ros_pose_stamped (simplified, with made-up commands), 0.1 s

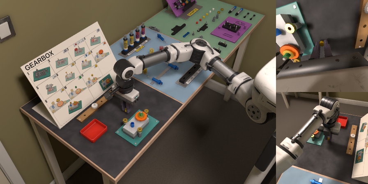R 664 327 31, -1 -1 -100, 98 21 -1, 14. Camera -7 815 952, 55 -45 -70, -64 -77 0
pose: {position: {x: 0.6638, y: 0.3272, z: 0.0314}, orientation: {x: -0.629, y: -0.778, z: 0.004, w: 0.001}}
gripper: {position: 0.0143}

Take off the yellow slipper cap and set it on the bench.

pose: {position: {x: 0.6668, y: 0.3275, z: 0.0155}, orientation: {x: -0.629, y: -0.778, z: 0.002, w: -0.001}}
gripper: {position: 0.0005}
